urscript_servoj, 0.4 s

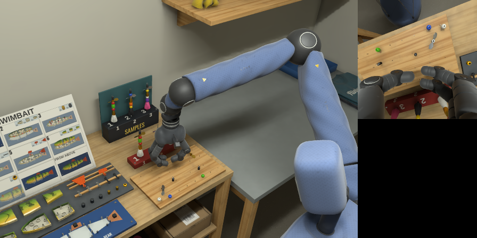R joints 133 15 -112 108 -68 36 111, 658 50 958, 1 -1 -100, 33 94 0, 12, tips 0 -18 158, 15 17 160, -15 16 160. Torso joints 441. Base. Camera -211 671 1937, 65 -49 -59, -57 -82 5
servoj([2.3184, 0.2568, -1.9577, 1.8831, -1.1852, 0.6208, 1.9386])
rq_move(235)
set_thumb([0.000, -0.018, 0.158])
set_index([0.015, 0.017, 0.160])
set_middle([-0.015, 0.016, 0.160])
set_torso([0.441])
set_base([0.000, 0.000, 0.0000])

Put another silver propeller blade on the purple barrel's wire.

servoj([2.2537, 0.1944, -1.8699, 1.9518, -1.1722, 0.5567, 2.3366])
rq_move(236)
set_thumb([0.000, -0.017, 0.158])
set_index([0.015, 0.017, 0.161])
